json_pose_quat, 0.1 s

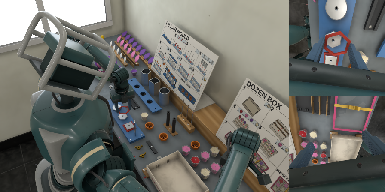R 395 -387 232, 0 0 -100, -94 -34 0, 110. L 306 240 70, 0 1 -100, 99 -10 0, 54. Base. Camera -45 -651 992, 35 66 -66, 88 -48 -1
{"right": {"position": [0.395, -0.387, 0.232], "rotation": [0.000, 0.819, -0.574, 0.001], "gripper": 0.110}, "left": {"position": [0.306, 0.240, 0.070], "rotation": [0.002, -0.743, -0.669, -0.003], "gripper": 0.054}, "base": [0.000, 0.000, 0.000]}

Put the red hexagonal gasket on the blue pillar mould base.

{"left": {"position": [0.298, 0.233, 0.062], "rotation": [0.001, -0.710, -0.704, 0.002], "gripper": 0.044}}
